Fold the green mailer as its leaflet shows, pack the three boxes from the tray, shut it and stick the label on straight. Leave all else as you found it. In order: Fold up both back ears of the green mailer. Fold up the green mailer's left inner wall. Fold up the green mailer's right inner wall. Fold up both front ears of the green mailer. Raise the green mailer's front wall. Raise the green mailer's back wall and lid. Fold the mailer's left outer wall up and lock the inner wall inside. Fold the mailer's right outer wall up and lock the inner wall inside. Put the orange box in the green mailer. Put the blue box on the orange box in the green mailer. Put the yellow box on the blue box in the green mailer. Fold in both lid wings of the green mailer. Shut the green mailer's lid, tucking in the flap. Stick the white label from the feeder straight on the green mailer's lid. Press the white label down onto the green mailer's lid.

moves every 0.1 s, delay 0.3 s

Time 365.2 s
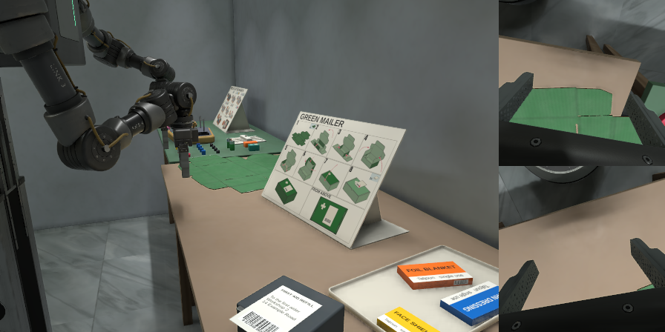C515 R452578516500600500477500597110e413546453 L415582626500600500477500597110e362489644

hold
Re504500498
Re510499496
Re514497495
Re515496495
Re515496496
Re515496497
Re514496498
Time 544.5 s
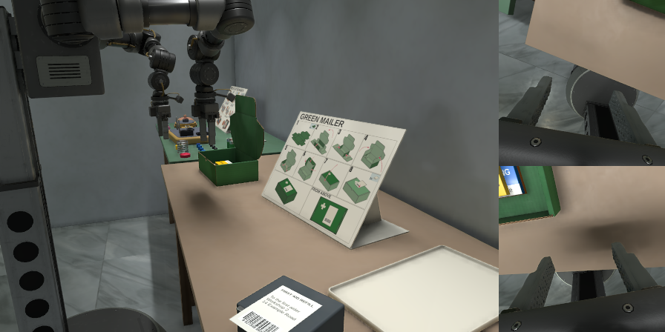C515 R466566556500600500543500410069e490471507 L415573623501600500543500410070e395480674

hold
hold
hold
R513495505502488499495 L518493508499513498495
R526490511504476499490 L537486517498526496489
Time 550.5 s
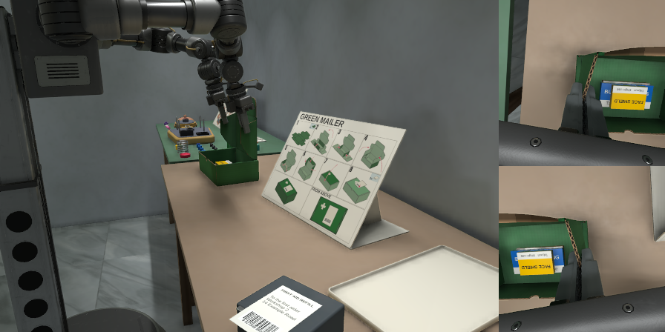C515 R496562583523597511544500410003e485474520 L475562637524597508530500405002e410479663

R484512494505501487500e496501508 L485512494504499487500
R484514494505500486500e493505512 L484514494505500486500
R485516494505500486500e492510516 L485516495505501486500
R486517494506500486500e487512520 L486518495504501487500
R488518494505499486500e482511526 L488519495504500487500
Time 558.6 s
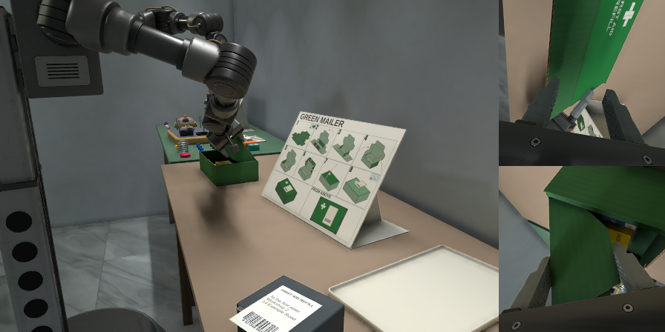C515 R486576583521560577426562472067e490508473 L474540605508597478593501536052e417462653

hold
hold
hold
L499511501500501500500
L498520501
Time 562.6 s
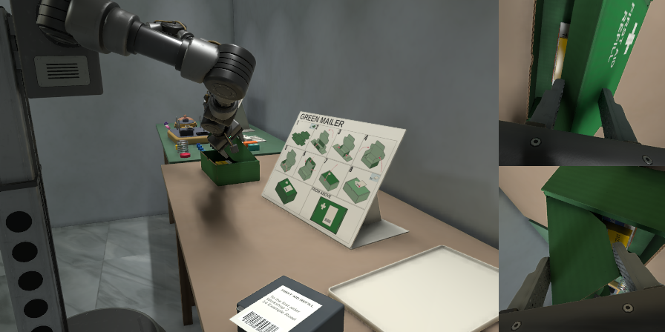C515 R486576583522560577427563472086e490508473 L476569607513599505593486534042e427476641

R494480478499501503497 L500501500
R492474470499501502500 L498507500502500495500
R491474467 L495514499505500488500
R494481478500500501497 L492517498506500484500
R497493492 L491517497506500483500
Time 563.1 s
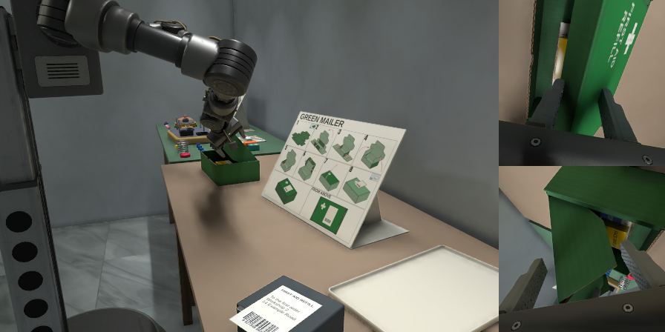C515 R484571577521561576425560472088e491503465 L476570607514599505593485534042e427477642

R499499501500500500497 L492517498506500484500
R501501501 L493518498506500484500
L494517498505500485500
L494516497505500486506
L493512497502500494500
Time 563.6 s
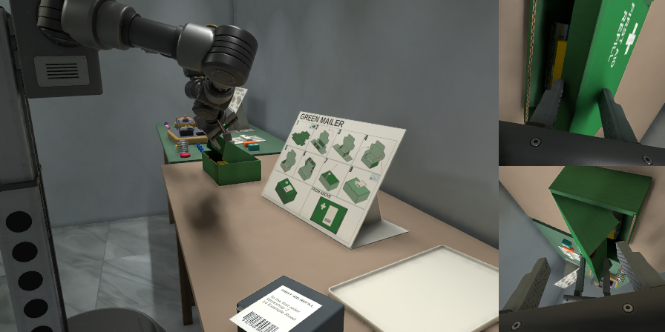C515 R482565569521561576425560472079e491500459 L473578606542590516584455531042e425486644

L492508497498500504508e500501499
L493504497496500511500e501493501
L492502497495500515506e501490503
L491503497494500517500e500492503
L492503497494500517508e500494503
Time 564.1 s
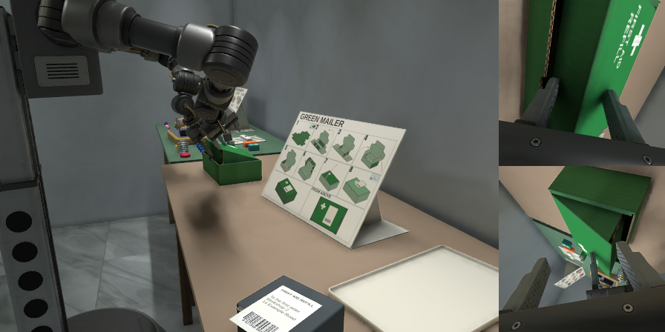C515 R482565569521561576425560472079e491500459 L469584604550584519579446530053e424490643

L492505497493500517500e501497499
L492507497493500517504
L494509498494500517500
L495510498494500516500
L496511498495500512500
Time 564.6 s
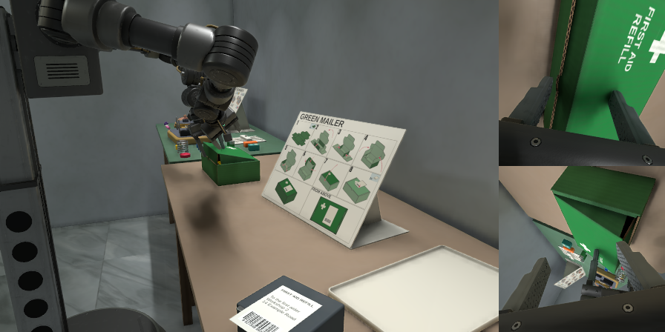C515 R482565569521561576425560472079e491500459 L465585603522597509591476534072e425488644

L497511499497500508500
L499508500499500504500
L499504500
L499497501
L499486504
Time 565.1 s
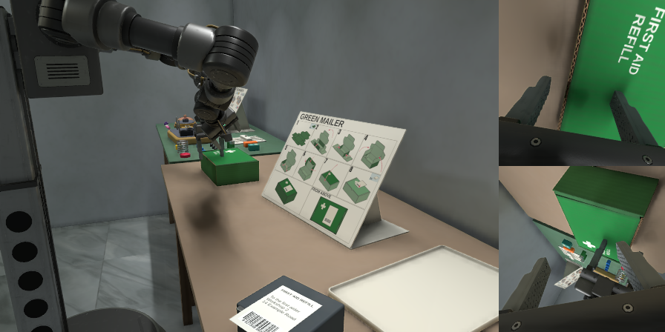C515 R482565569521561576425560472079e491500459 L463590602501600500594499535071e426490640

L498473513
R499499500 L494466524
L490469535
L488475543e478478532
L487484547e474483532
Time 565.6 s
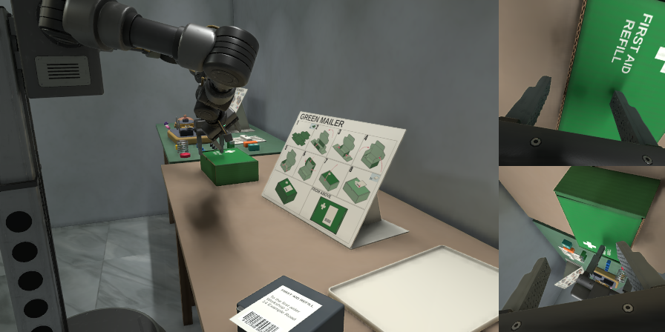C515 R482565569520561576425560472079e491500459 L462582605500600500594500535072e424484646

L485490549e473487532
L483493550
L484492551
L483492551
L484492550
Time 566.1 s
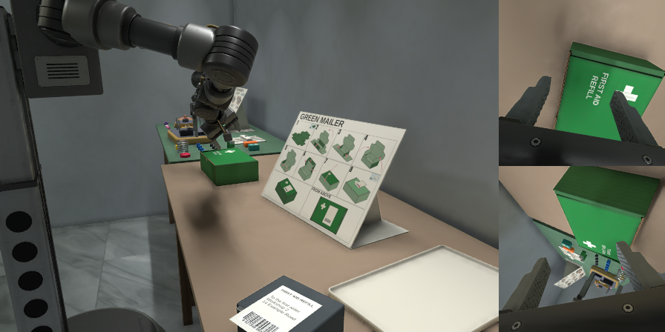C515 R482565569521561576425560472079e491500459 L455572630500600500594500535072e409475663

L489495535
L496498513
hold
hold
hold
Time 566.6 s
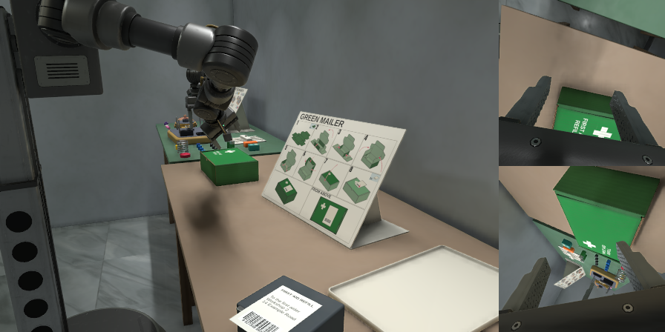C515 R482565570521561576425560472079e491500459 L447568653500600500594500535072e397473673

hold
hold
R499499501
L500500499
R500500500
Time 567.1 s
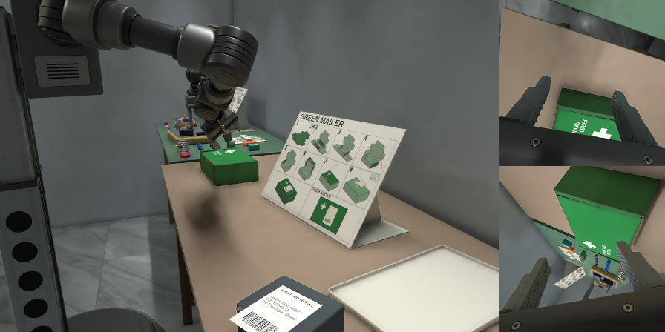C515 R482565569521561576425560472079e491500459 L448568652500600500594500535072e397473673

hold
hold
B501500498
B504500489
B509500474
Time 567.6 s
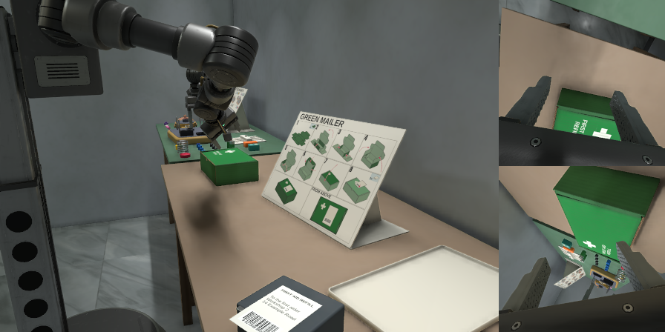C515 R482565570521561576425560472079e491500459 L448568652500600500594500535072e397473673

L502500499 B514499458
R503501498 B518499446
L503500498 B521499437
R501500498 L501500498 B524498431
B525498427
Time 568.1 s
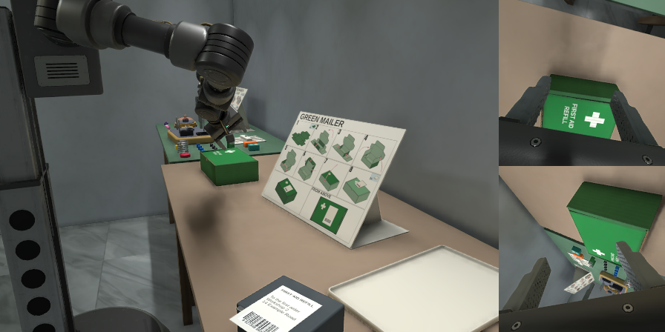C515 R491565557529561573422560481079e488500447 L466568643500600500597500524072e418473669

B524498431
B522499436
B520499441
B516499452
R499499501 L499499501 B512499465
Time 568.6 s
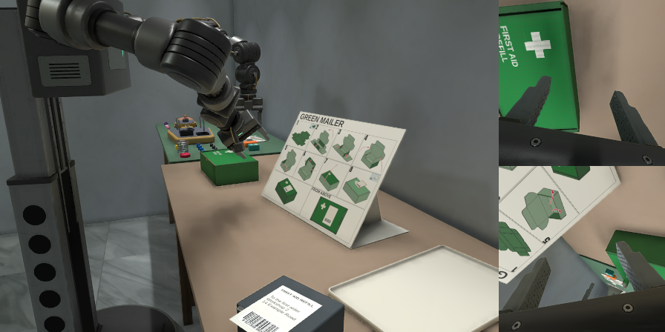C515 R507565525547561563420560502079e475500419 L505568614500600500600500498072e466473652

B507500480
R499499502 L499499502
R499499503 L498500503
hold
hold
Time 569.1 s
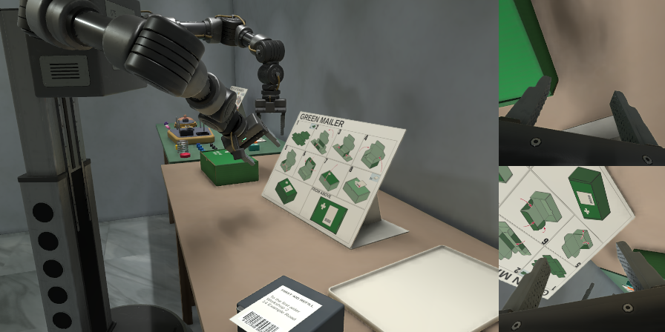C515 R511565510554561558420560511079e467500409 L519568599500600500599500487072e484473641

hold
R498499474498498498500
R495497450496496497500
R493496438496496496500e461483455
R492497438496495496497
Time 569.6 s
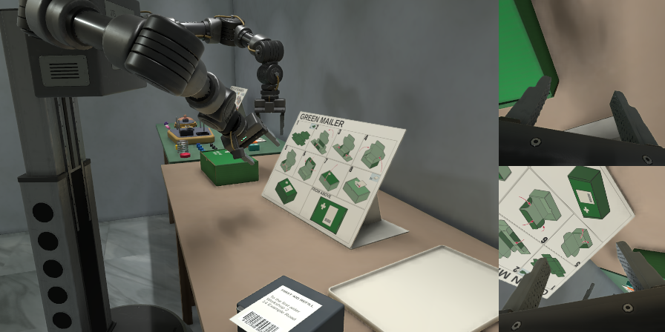C515 R510565508554562558421561509079e465499406 L519569600500600500599500487072e484473642

R494499440495495496497
R495499441495496496500
R495500440495496496500
R494500440496495496500e459485477
R493501440496495496500e462484481
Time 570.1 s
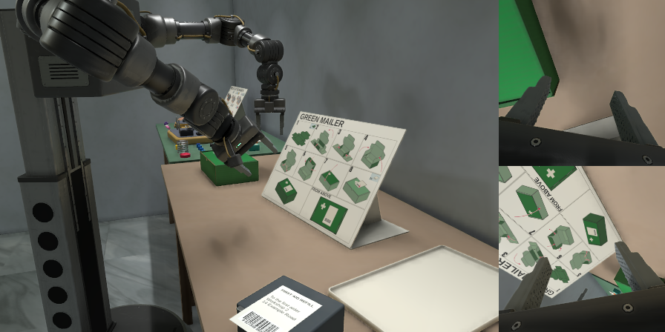C515 R507563475554562557426567497076e442491385 L519568600500600500599500487072e484473642

R494502440495496496500
R494503440495496496500
R495502441496496496497
R495503440496495496500
R494504440495495496500
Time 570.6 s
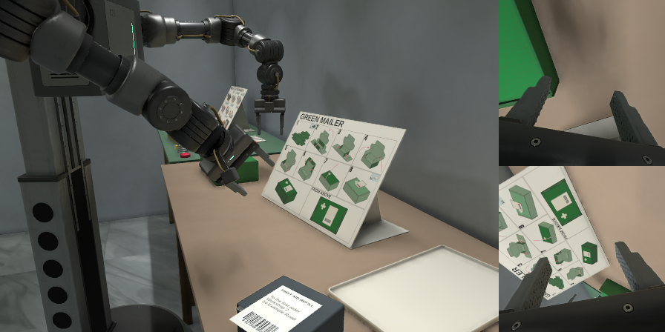C515 R504564442554563556432572485076e422485375 L519568600500600500599500487072e484473642

R494505441495496496500
R494506440495496496500
R495506441495496496500
R495506442496496496500
R494507442496496496500
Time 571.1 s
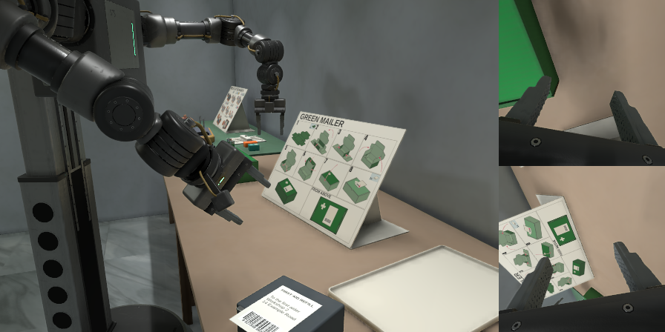C515 R501566409554564555439575473073e411483372 L519568600500600500599500487072e484473642

R494509441495496496497
R495509441495496496500
R495509442495496496500
R496508449496496497500
R497507454496497497500
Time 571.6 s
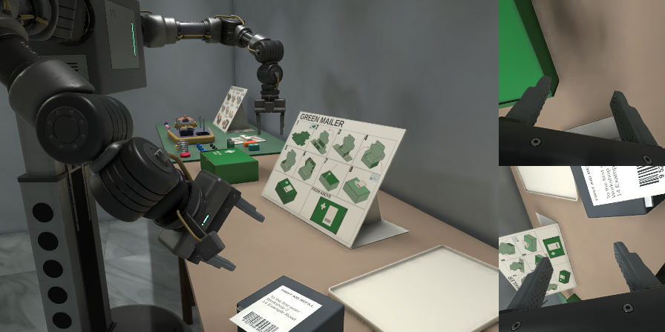C515 R497570377554564555448577462070e414486373 L519568600500600500599500487072e484473642

R497507463496498497500
R497505479498499499500
hold
hold
R504511504
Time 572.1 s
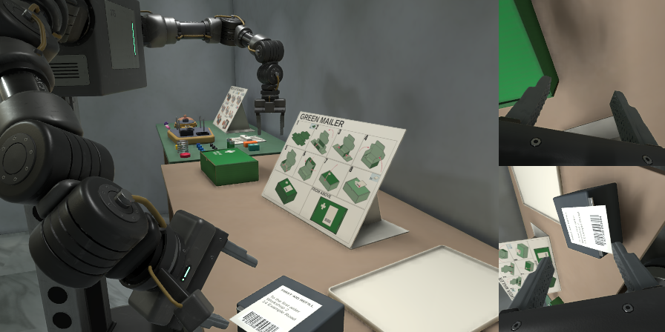C515 R495574356554564554454577455070e424498378 L519568600500600500599500487072e484473642

R509522508499501499500
R513525512
R513519511500500500496
R512515511
R510511510
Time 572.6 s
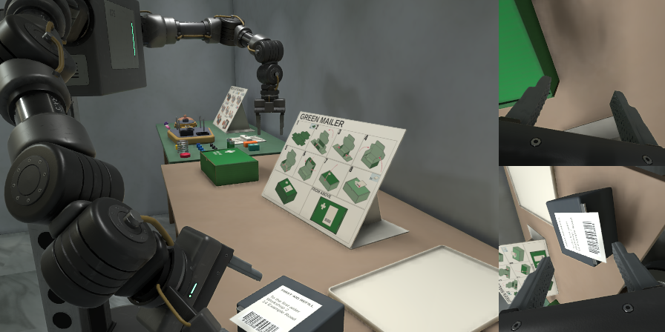C515 R499581358555564553454577455070e427505382 L519568600500600500599500487072e484473642

R506506506
hold
hold
R499499500500500500460
R499499500500500500460
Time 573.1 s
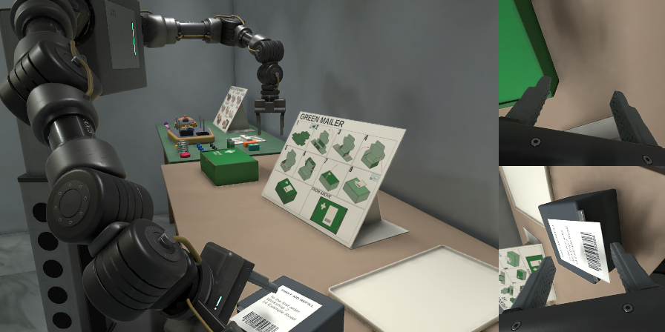C515 R503586362555564554454577455066e432510386 L519568600500600500599500487072e484473642

R500499500500500500460
R501500501500500500462
R500500500
hold
hold
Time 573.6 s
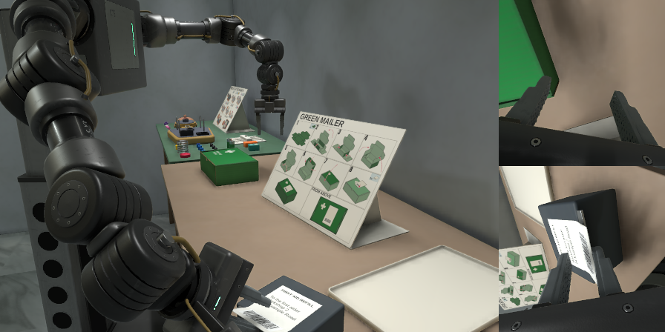C515 R503586362555564554454577455026e432510386 L519568600500600500599500487072e484473642

hold
hold
hold
R501498501
R503491503
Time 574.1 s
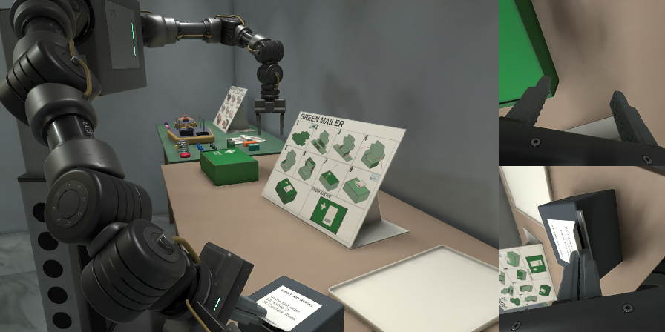C515 R503586362555564554454577455000e432510386 L519568600500600500599500487072e484473642

R506483505
R507479507
R506478507
R505476506
R504474504
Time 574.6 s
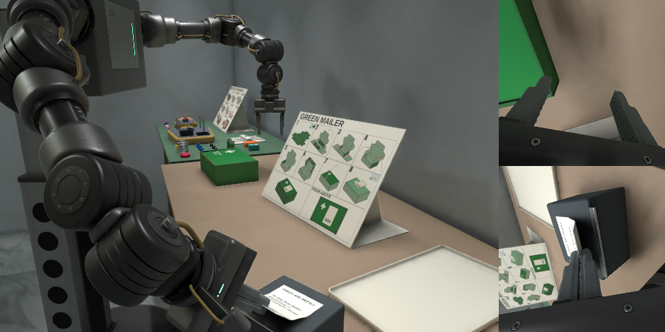C515 R505580364555564554454577455000e429502381 L519568600500600500599500487072e484473642

R502469502
R501465501
R501462501500500500500
R500463501
R499477501
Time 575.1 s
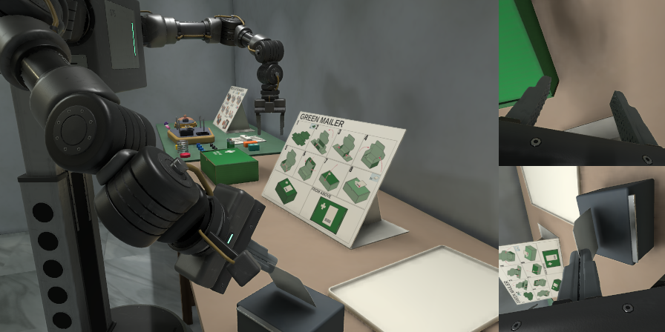C515 R507565366555564553454577455000e424487376 L519568600500600500599500487072e484473642

R500492500
hold
hold
hold
hold
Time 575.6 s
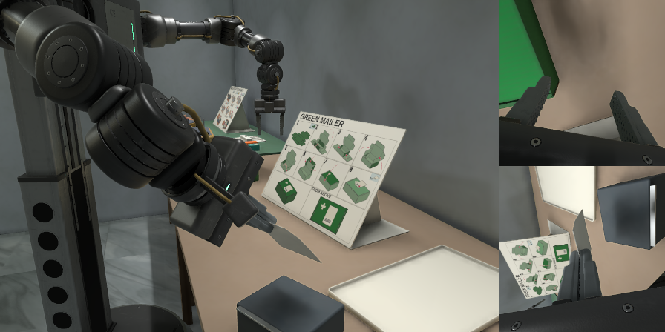C515 R506554366555564553454576455000e421480375 L519568600500600500599500487072e484473642

B497500500
B487500497
R499500500 B472500494
B459500491
B448500489
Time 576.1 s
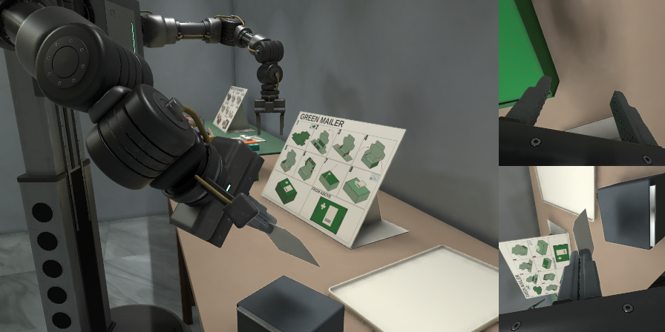C515 R505555366555565553454576455000e419480375 L518569600500600500599500487072e482473641

B442501486
B439501485
B441501486
B445500489
B455500490
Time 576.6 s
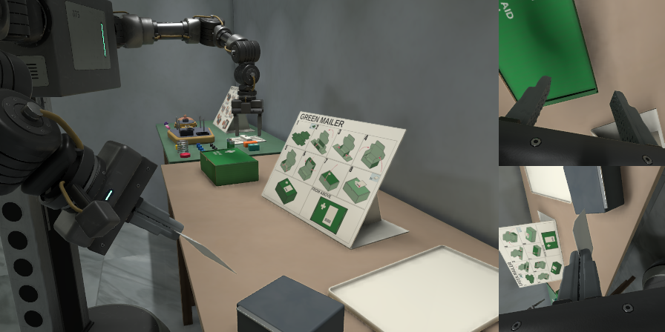C515 R468554362558564550452577457000e384480375 L492568595500600500598500482072e460473638

B466500492
B480500493
B493500500
B500500510
B501500525
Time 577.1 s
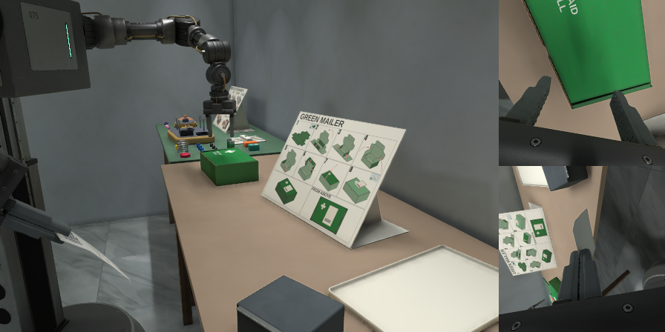C515 R440554361560564548451577459000e357481376 L472568593501600500598499479072e441473637

R502499502 L500501503 B500500540
B500500552
R499497503 B500500561
B500500569
R502501501 L501501500 B500500572
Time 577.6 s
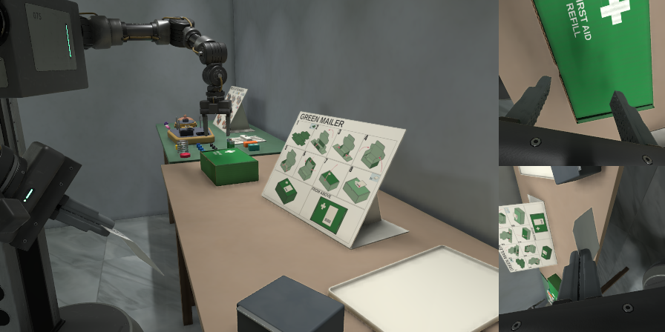C515 R459555373554564555455577454000e374481380 L466568608500600500599500489072e430473649

B500500573
B500500569
B500500565
L499499500 B500500557
B500500545
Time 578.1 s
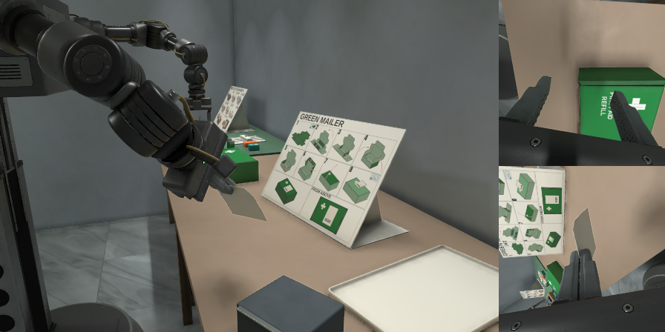C515 R498555414537564567469576444000e413480398 L442569641500600500599500516072e397473672

R500501498 B500500531
R499501497 L501499498 B500500517
R498500496 L501499497
L501499498
hold
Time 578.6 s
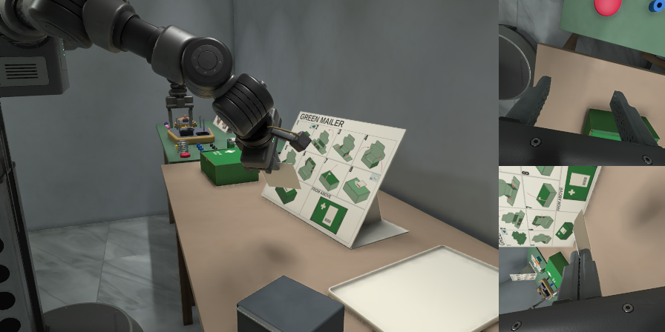C515 R514555441527565572478576439000e433480412 L425569658500600500595500531072e375473680

hold
hold
hold
hold
hold
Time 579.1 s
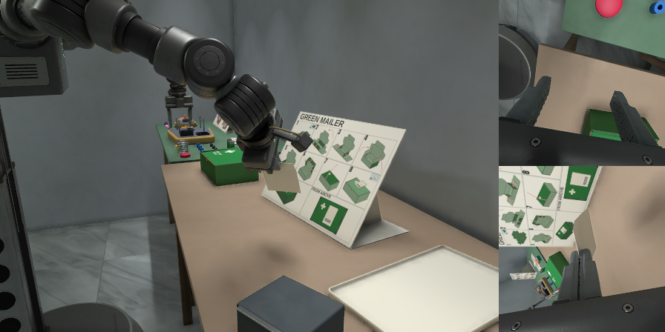C515 R514555440527564572478577440000e433480412 L425568657500600500595500531072e376473680

R493502525499504501500
R485504550497508502500
R481503560496509502500
R481502560497509502500
R481504561497509502500
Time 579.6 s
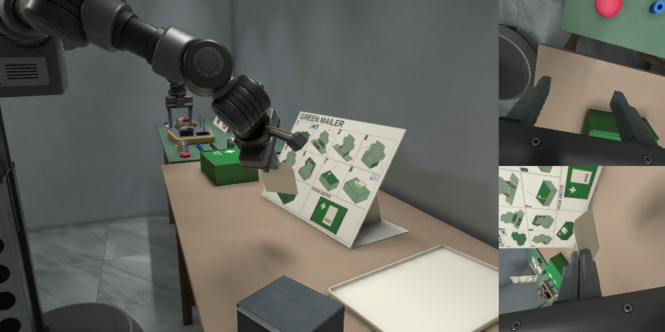C515 R511556450530566569473575440000e429479408 L426568657500600500595500531072e376473680

R482505559497509503500
R482505558497509503500e514497510
R482504559497509502500 L502500499500501499494
R482503560497509502500 L509501497500507497500
R482504558497509502500 L517501494501514494487
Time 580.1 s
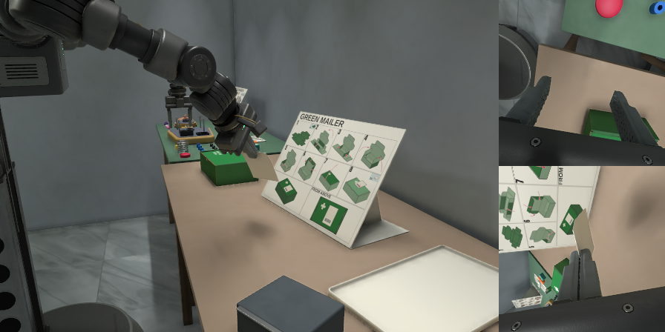C515 R501558482538572559459570441000e429478408 L425568657500600500595500531072e376473680

R483505559497509501500 L521502492502518493500
R484505558498509501500e537501545 L522502491501518493494
R486504558498509501500 L522501491501518493500
R487503558499509500500 L522501491501518492493
R488503558500509499500 L522501492501518492500
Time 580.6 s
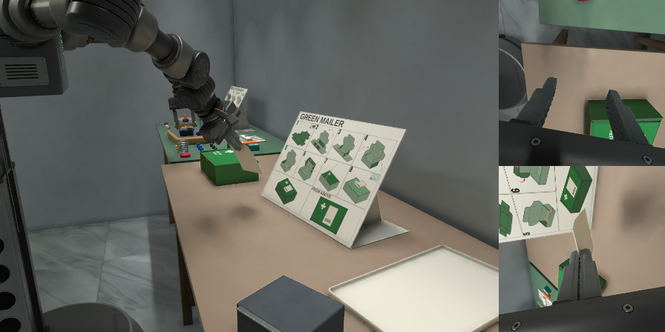C515 R491560514545575548448566445000e446479426 L434569654510600501599490507053e378473678

R488503557500509499500e528501572 L522501491501518492494
R490503556500509499500e524500576 L521501490501518492500
R492502556501509498500e516503577 L521501491501518492493
R492503556502508497500e509506576 L521501491501517493500
R492502556502508496500e503507576 L521501491501517493494e506501495
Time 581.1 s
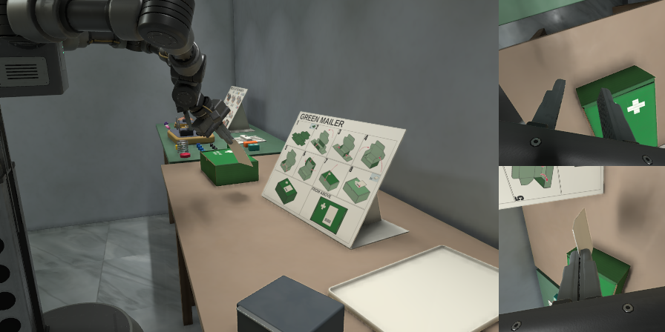C515 R485562545553575539440566454000e463480461 L446570649523597497593477473040e381474676

R493502556502509496500e497510576 L521501490501518492500
R494501556502509496500e490512573 L521500489501518492493
R494503555502508496500e484514568 L520502490501518493500
R494502556503508496500e478514565 L522500490501518492494
R494503555503508496500e473515562 L521501489501518492500
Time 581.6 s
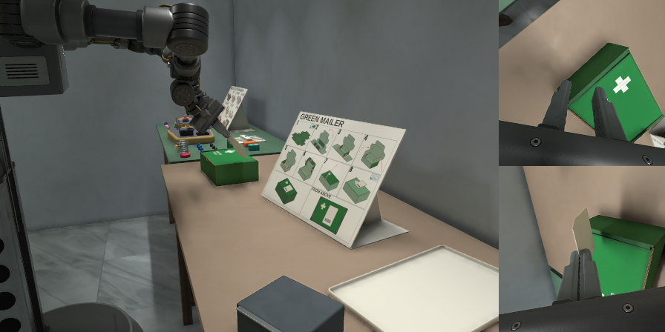C515 R481563572562571534439571465000e464483494 L456570644533594490578467447020e383475674

R494502551502508496500e472514556 L521500489501518492495
R496501531501505497500e480508535 L520500490501518492500
R499500510 L520500489501517493493
R501500499 L520501488501517493500
L520500488501517493500
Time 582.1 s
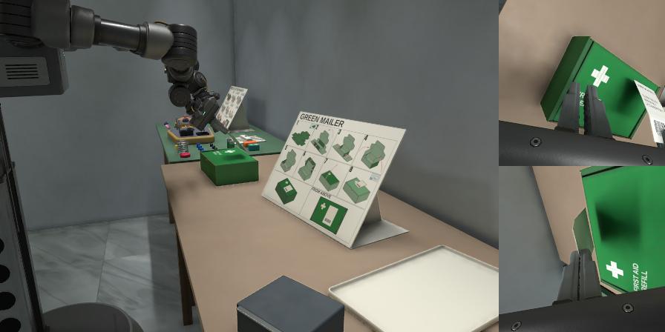C515 R478564602572565527440576477000e450492531 L469571638541588478547459422007e388478669

L512500494501510495500
hold
hold
hold
L500499499500500500500
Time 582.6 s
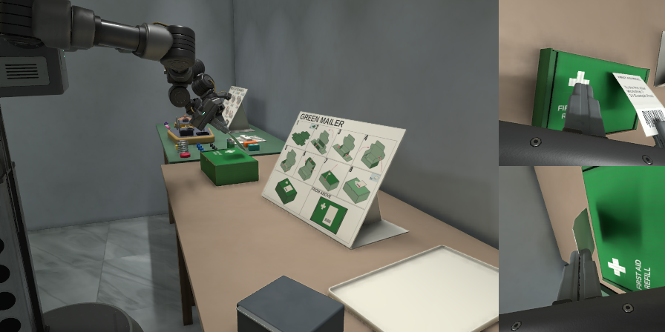C515 R478565602572564527440577477000e450492531 L476571634544585470525457413000e392481665

hold
R501500499
R501500499
R501500499
L500500500
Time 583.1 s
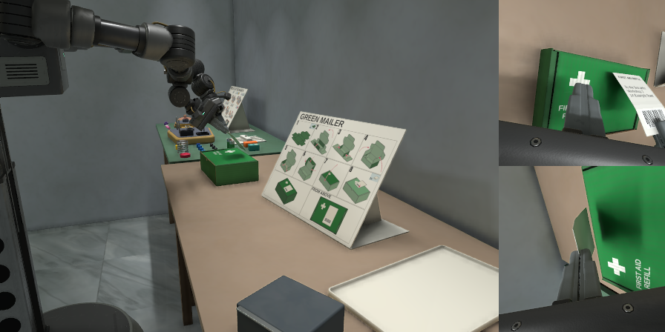C515 R478564602572564527440577477000e450492531 L476571634544585470525457413000e391481665

hold
hold
R500509499 L504502493
R499517499500501500500 L508504486
R496519497 L510505482
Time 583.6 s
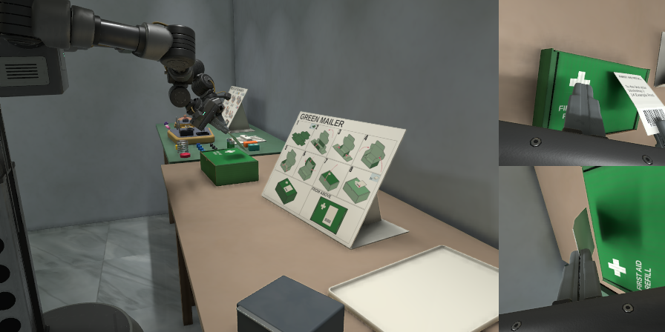C515 R479565601572564527440577477000e451491530 L476571634544585470525457413000e391481665

R493516496 L511504481
R490515496 L511504482
R490514497 L510504482
R491516497 L510504482500501500500
R493517497 L510504482
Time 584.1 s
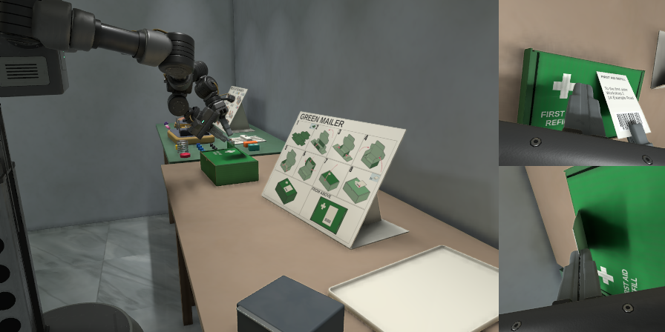C515 R476573600572564526440577478000e449498530 L482574625544585470525457413000e397484658

R494517498 L510504482
R495516498 L510504483
R496514498e496505503 L510505483
R498512499 L509506483
R499507500 L507510482
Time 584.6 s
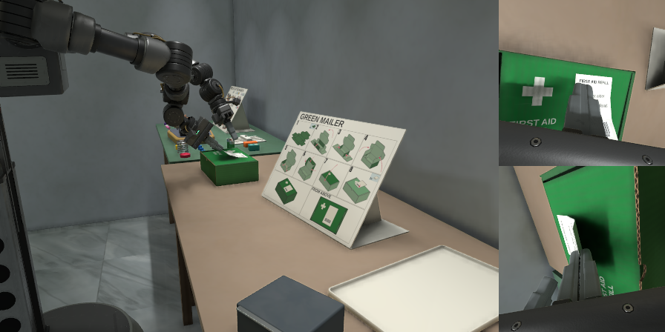C515 R472582599572564526440577478000e447503531 L487576616543585469524457413000e402487649

L505513483
L503516484
L502517486
L501518490
L500516497
